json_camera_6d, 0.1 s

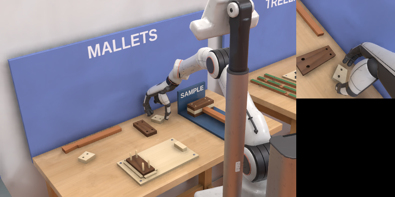R 50 78 1922, 7 89 45, -82 -21 54, 75, tips 21 18 177, 34 115 178, 9 115 178, -14 57 94, -30 55 85. Base. Camera 973, -6 -89 -45
{"arm": {"position": [0.050, 0.078, 1.922], "rotation": [-0.571, 0.402, -0.715, -0.818, -0.209, 0.536], "gripper": 0.075, "thumb": [0.021, 0.018, 0.177], "index": [0.034, 0.115, 0.178], "middle": [0.009, 0.115, 0.178], "ring": [-0.014, 0.057, 0.094], "little": [-0.030, 0.055, 0.085]}, "base": [0.000, 0.000, 0.000]}

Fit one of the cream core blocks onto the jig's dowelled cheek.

{"arm": {"position": [0.050, 0.083, 1.924], "rotation": [-0.571, 0.403, -0.715, -0.818, -0.209, 0.536], "gripper": 0.075, "thumb": [0.021, 0.018, 0.176], "index": [0.034, 0.115, 0.178], "middle": [0.009, 0.115, 0.178], "ring": [-0.014, 0.057, 0.093], "little": [-0.029, 0.055, 0.085]}, "base": [0.000, 0.000, 0.000]}
